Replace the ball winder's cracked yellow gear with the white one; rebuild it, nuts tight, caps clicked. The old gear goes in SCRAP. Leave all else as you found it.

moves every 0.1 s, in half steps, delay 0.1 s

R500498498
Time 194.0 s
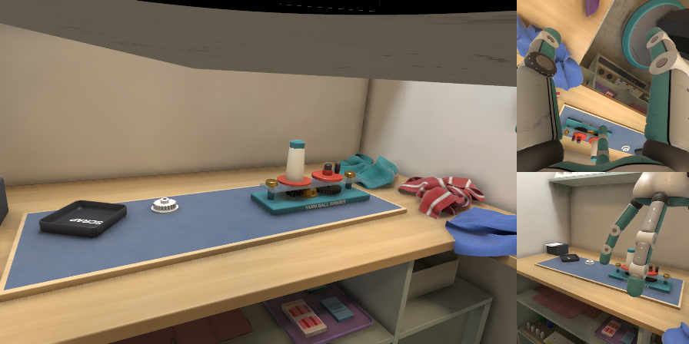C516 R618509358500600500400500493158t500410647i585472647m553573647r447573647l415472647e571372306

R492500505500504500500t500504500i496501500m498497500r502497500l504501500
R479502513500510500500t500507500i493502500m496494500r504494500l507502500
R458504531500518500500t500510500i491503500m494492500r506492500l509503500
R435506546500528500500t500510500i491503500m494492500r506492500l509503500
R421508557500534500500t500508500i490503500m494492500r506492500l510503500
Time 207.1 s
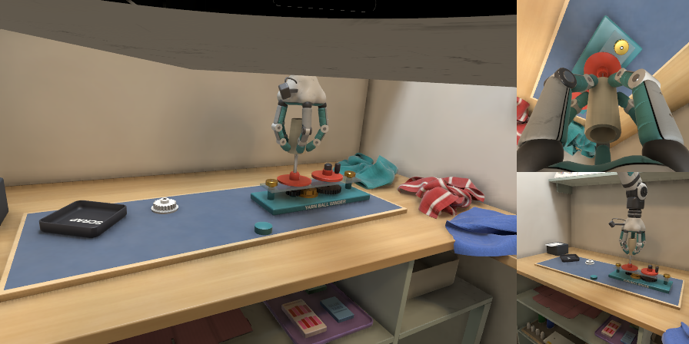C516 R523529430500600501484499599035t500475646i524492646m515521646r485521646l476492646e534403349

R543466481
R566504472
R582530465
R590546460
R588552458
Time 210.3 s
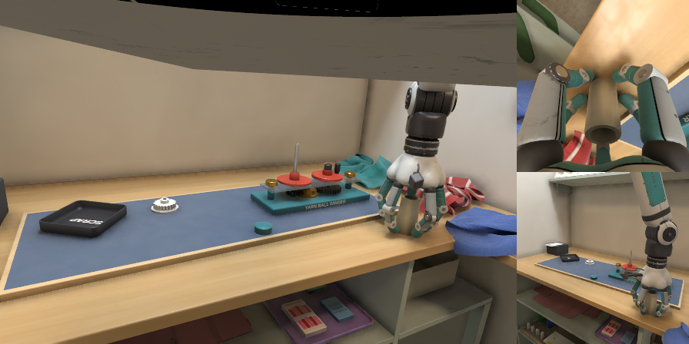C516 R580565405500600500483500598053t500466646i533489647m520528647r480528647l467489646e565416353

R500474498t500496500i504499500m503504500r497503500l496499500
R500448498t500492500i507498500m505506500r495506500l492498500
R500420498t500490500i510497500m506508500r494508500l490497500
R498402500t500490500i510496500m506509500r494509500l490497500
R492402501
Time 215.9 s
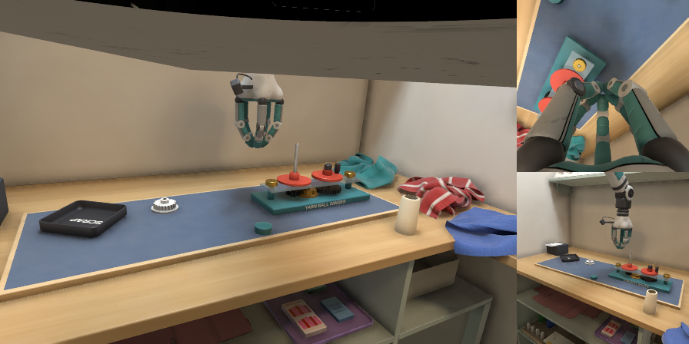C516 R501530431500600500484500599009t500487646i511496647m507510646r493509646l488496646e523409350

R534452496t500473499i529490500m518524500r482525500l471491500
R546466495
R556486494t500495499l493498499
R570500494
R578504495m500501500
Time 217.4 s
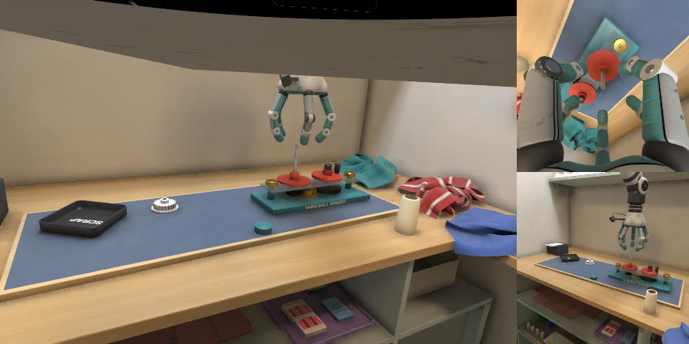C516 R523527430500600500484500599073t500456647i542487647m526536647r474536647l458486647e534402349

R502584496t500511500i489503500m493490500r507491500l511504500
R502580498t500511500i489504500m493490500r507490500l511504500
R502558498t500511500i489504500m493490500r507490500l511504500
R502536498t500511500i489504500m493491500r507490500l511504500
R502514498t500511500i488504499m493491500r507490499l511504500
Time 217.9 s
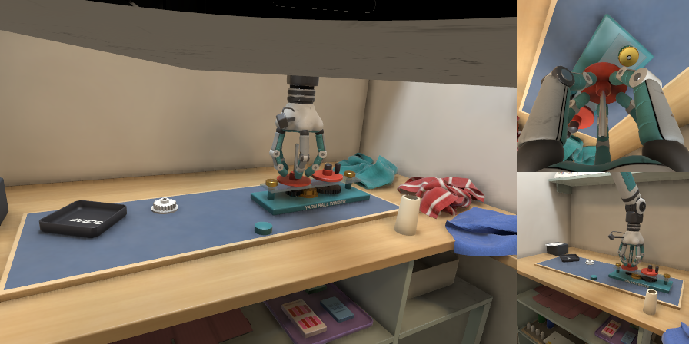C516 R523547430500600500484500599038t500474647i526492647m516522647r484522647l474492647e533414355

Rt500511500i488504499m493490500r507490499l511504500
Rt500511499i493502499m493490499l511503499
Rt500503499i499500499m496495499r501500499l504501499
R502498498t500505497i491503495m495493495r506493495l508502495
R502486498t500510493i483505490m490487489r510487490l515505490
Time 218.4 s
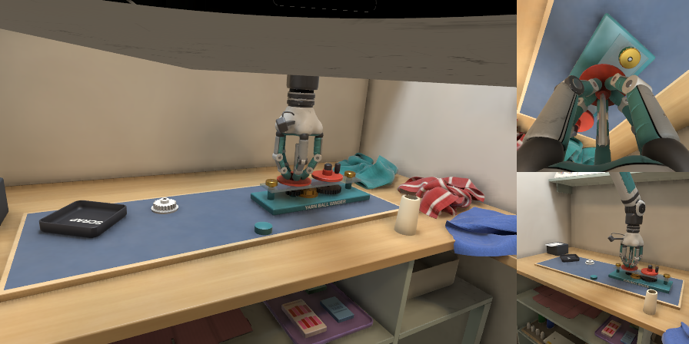C516 R523548430500600500484500599019t500483648i517494648m510514649r489515647l483495648e533415356

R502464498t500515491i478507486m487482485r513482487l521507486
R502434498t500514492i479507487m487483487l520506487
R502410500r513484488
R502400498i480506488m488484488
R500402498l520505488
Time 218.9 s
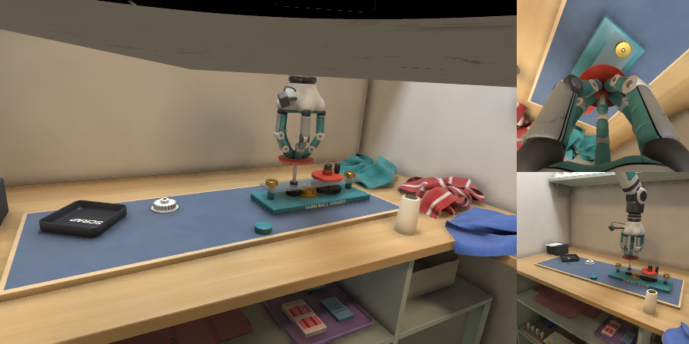C516 R523533430500600501484499599016t500484646i516496647m510513647r490513646l484496647e533407352

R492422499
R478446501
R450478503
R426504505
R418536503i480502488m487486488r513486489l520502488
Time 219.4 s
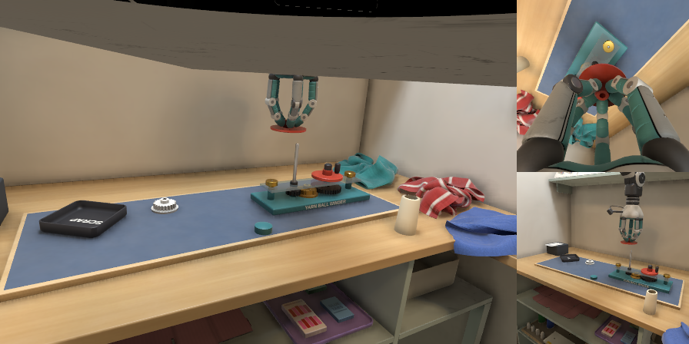C516 R515519430500600500484500599016t500483647i516498646m510512646r490512646l484498646e531399346

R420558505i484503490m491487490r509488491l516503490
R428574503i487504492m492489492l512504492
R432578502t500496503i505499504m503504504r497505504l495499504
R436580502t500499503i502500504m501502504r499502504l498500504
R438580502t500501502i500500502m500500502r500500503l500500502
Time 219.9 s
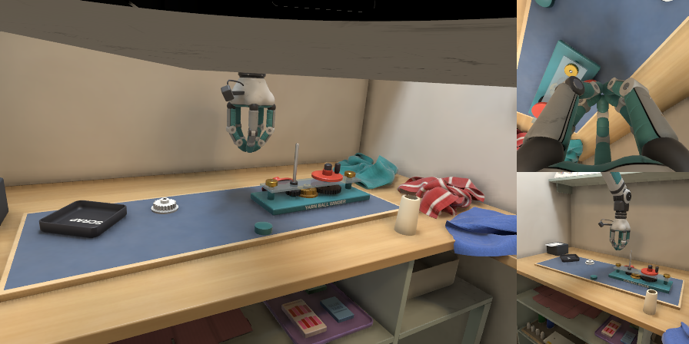C516 R495536432501600500484500599008t500487646i511496645m507510645r493509645l489496645e520413352

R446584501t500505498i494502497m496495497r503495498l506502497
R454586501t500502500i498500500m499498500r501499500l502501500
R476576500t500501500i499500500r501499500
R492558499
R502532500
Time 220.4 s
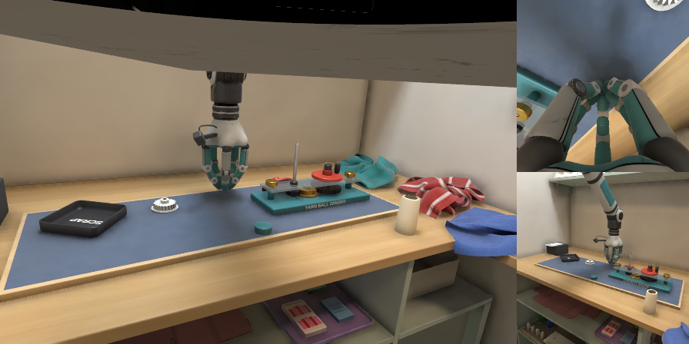C516 R483558433501600500484500599008t500488648i511496647m507510648r493510647l489496648e512433356

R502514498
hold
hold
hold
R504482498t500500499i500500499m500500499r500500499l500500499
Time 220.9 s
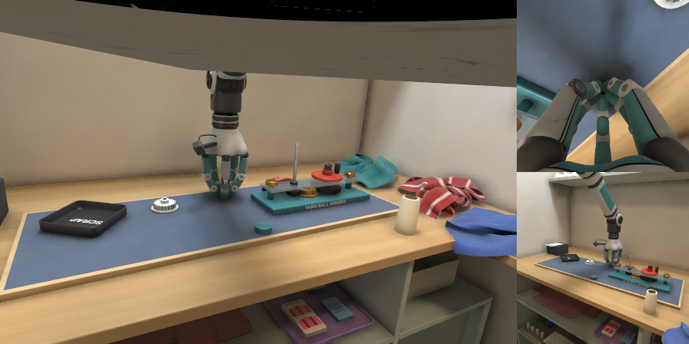C516 R483562433500600500484500599008t500488648i511496647m507510648r493510648l489496648e512437357

R504462498t500497499i503499499m502503499r498503499l497499499
R508438501t500493499i506498499m504505499r496505499l493498499
R516424503t500491500i509497500m506508500r494508500l491497500
R535422508t500489500i511496500m507509500r493509500l489496500
R553428513t500489500i512496500m507510500r493510500l489496500
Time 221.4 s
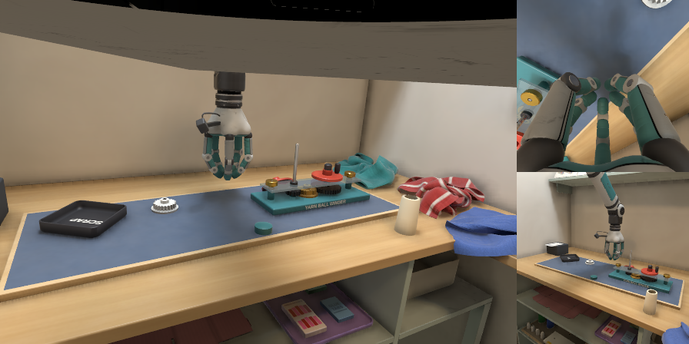C516 R485548433500600500485500599023t500480647i518494646m511516647r489516646l482494646e513428355

R569430518t500489500i512496500m507510500r493510500l489496500
R577430521t500489500i512496500m507510500r493510500l488496500
R581432521t500489500i511496500m507509500r493510500l488496500
R575436519t500489500i511496500m507509500r493510500l488496500
R559450512t500489500i511497500m507509500r493509500l489497500
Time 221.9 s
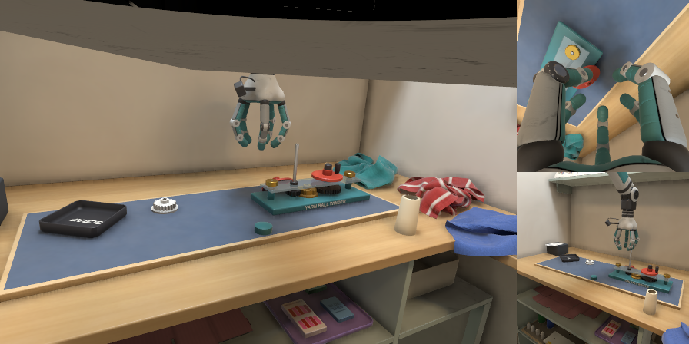C516 R504530439500600500484500599059t500462647i535488646m522530646r478530646l465488646e523415354

R539468508t500490500i511497500m507509500r493509500l489497500
R520484503l493498500
hold
Rm501502500
hold
Rt500499500l499499500
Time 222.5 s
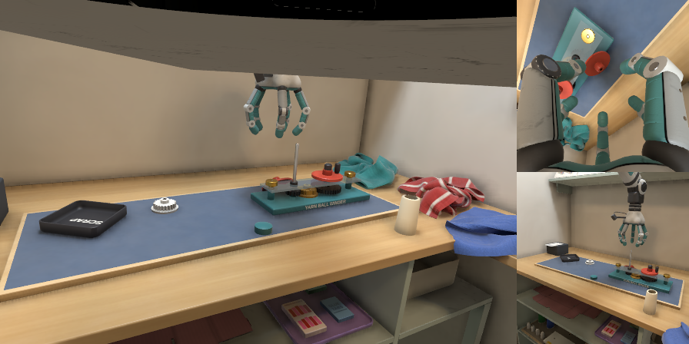C516 R511525441500600500484500599083t500450647i547485646m529540646r471540646l453485646e528412353

Rt500489502i510496502m506509502r494509502l489496502
Rt500466499i532489500m520527500r480527500l468489500
Rt500447489i552483490m532544490r468544490l448483490
Rt500448481i552483481m532544481r468544481l448483481
Rt500467482i535489481m521530481r479530481l465489481
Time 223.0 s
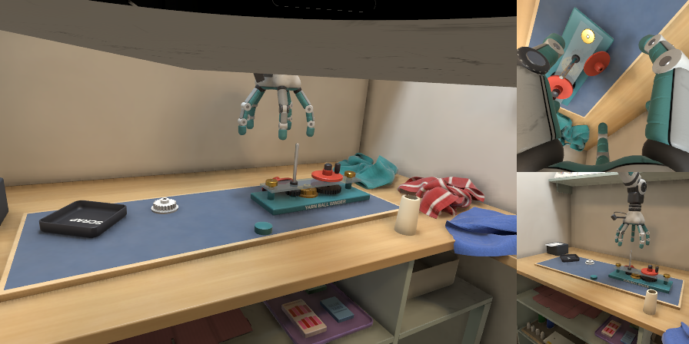C516 R511525441500600500484500599158t500406642i588471644m554574644r446574644l412471644e528412353

Rt500485489i517495488m510514488r490514488
Rt500492493i506498495
hold
Rt500500498
Ri499500501r503495504
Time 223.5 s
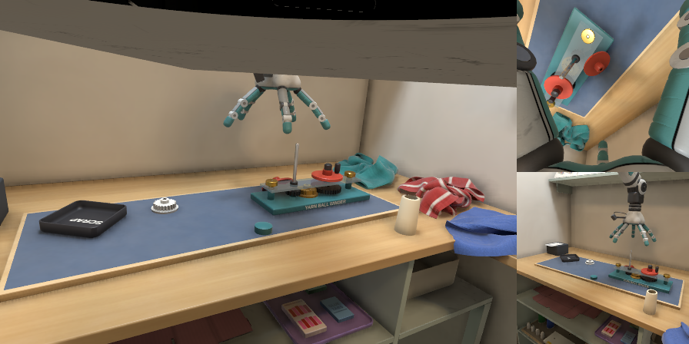C516 R511525441500600500484500599158t500382627i612464629m569595629r432594630l388464629e528412353

Rt500501500i493502506r504494506
Rr504494506
Ri493503506r505494506
Ri493503505r505494505
Ri492503505r505493505
Ri492502505r505493505
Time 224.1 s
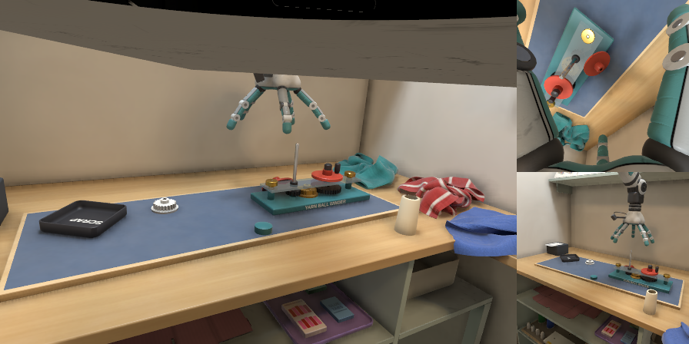C516 R511525441500600500484500599158t500384627i604467636m569595629r438586638l388464629e528412353

Ri492502505r505493505
Ri492502504r505493504
Ri492503504r505493504
Ri492503504r505493504
Ri492503504r505493504
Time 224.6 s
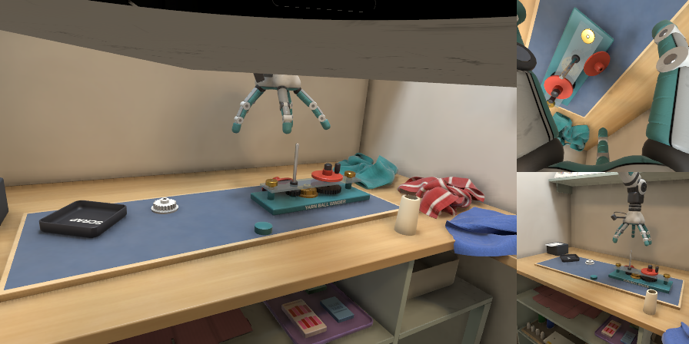C516 R511525441500600500484500599158t500384627i591470643m569595629r445575645l388464629e528412353

Ri492503503r505493503
Ri492503503r505493503
R502502498498502500500i491503503r505493503
R504506500496508498500i491503503r505493503
R504514502494514496500i491503502r505492502
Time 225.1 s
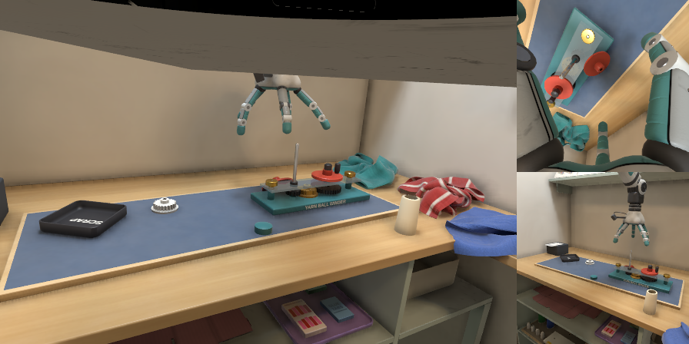C516 R511525441500600500485500599158t500384627i579474648m569595629r453565650l388464629e528412353

R504520502492520495500i491503502r505492502
R506526502490522493500i491503502r505492502
R506528504490524493500i491503501r506493501
R506532504490524493500i491503501r506493501
R506532504492522493500i491503501r506493501
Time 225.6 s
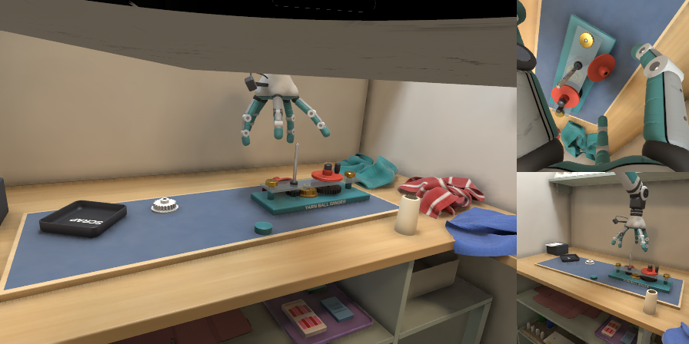C516 R512531442505599491503509600158t500384627i566479651m569595629r461554653l388464629e527423358

R506532504494516494500i491503501r505492501
R506530504496510496500i491503500r505492500
R508528501i491503500r505492500
R506524500i491503500r506493500
R504516500i491503499r506493499
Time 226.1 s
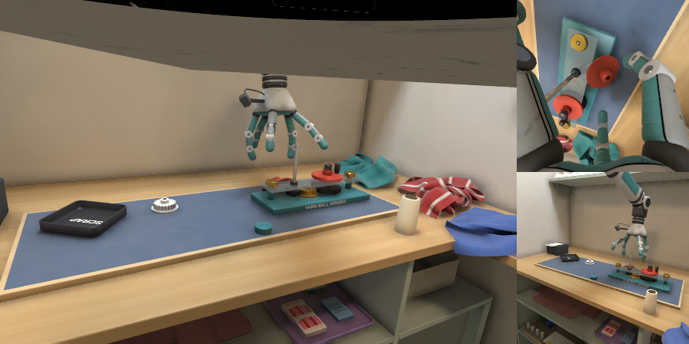C516 R513540443508598484517515598158t500384627i552483652m569595629r469542654l388464629e526437361

R504508500i491503499r506493499
R504502500i491503499r505493499
Ri491503499r504494499
Ri492502499
Ri492502498r502497499
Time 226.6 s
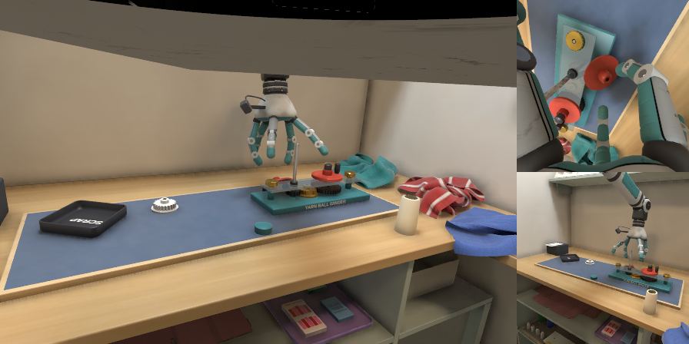C516 R513543444508598484517514598158t500384627i539488651m569595629r477532653l388464629e526440361

R502500496i493502498r501498499
R504508496r501498499
R504516494i496501499r501498499
R505528492i497501499r501498499
R505536492i498501499r501498499
